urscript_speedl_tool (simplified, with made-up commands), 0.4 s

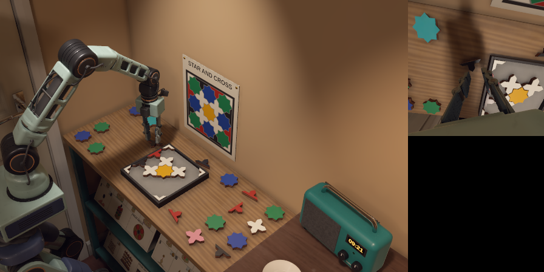R -199 1176 1484, 1 100 -1, 91 -1 -41, 33. Base. Camera 1241, 0 62 78, 100 0 0

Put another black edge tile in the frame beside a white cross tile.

speedl(in_tool([0.016, -0.020, 0.018, 0.01, 0.00, 0.04]), a=5)
rq_move(193)
set_base([0.000, 0.000, 0.000])
